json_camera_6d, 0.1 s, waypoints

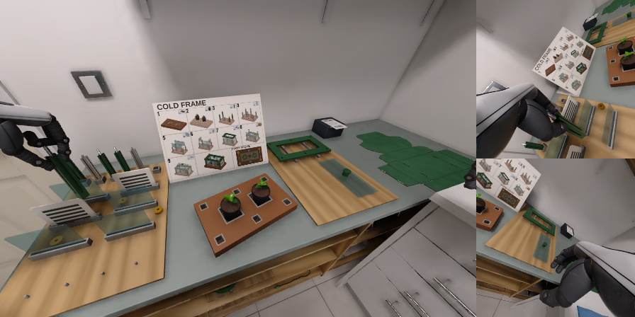R 457 66 278, 0 79 61, 4 -61 79, 46, tips 15 16 124, 24 77 125, 6 77 125. L -365 3 318, 0 80 60, -26 58 -77, 4, tips 15 -33 124, 16 -58 126, 6 -45 62. Base. Head 6 37. Camera 1272, 0 -80 -61
{"right": {"position": [0.457, 0.066, 0.278], "rotation": [-0.999, -0.021, 0.030, 0.036, -0.607, 0.794], "gripper": 0.046, "thumb": [0.015, 0.016, 0.124], "index": [0.024, 0.077, 0.125], "middle": [0.006, 0.077, 0.125]}, "left": {"position": [-0.365, 0.003, 0.318], "rotation": [0.966, 0.157, -0.203, -0.257, 0.583, -0.771], "gripper": 0.004, "thumb": [0.015, -0.033, 0.124], "index": [0.016, -0.058, 0.126], "middle": [0.006, -0.045, 0.062]}, "base": [0.000, 0.000, 0.000], "head": [0.101, 0.650]}

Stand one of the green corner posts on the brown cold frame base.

{"right": {"position": [0.456, 0.065, 0.279], "rotation": [-0.999, -0.019, 0.026, 0.032, -0.608, 0.793], "gripper": 0.046, "thumb": [0.015, 0.016, 0.124], "index": [0.024, 0.077, 0.125], "middle": [0.006, 0.078, 0.125]}, "left": {"position": [-0.336, -0.005, 0.327], "rotation": [0.945, 0.197, -0.262, -0.328, 0.578, -0.747], "gripper": 0.000, "thumb": [0.016, -0.048, 0.119], "index": [0.018, -0.042, 0.120], "middle": [0.006, -0.045, 0.062]}, "base": [0.000, 0.000, -0.001], "head": [0.103, 0.650]}
